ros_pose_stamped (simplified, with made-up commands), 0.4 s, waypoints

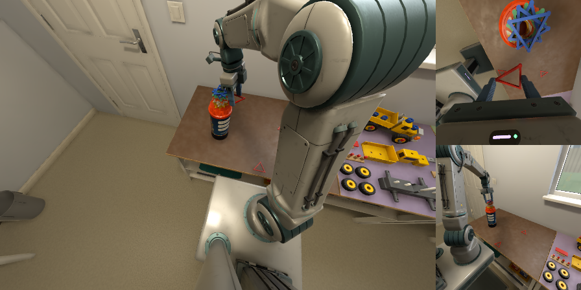R 443 206 1117, -5 -21 -98, 97 -23 0, 56. Base. Camera -13 166 1538, 47 12 -87, 24 -97 0
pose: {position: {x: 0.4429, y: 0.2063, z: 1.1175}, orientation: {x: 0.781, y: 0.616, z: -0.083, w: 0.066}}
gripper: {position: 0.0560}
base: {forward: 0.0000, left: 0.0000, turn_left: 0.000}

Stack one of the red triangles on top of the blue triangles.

pose: {position: {x: 0.4921, y: 0.2735, z: 1.1217}, orientation: {x: 0.716, y: 0.690, z: -0.079, w: 0.074}}
gripper: {position: 0.0463}
